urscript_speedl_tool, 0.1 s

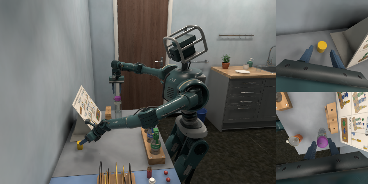R -158 500 1434, 0 100 -1, -99 -1 -12, 39. L -327 685 1057, -72 65 25, 33 -1 94, 57. Base. Camera 753, 0 33 94, 100 -1 0

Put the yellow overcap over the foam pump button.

speedl(in_tool([0.000, 0.000, 0.000, 0.00, 0.00, 0.00]), a=5) # right
rq_move(165) # right
speedl(in_tool([0.006, 0.002, 0.053, 0.04, 0.06, 0.05]), a=5) # left
rq_move(133) # left
set_base([0.000, 0.000, 0.00])
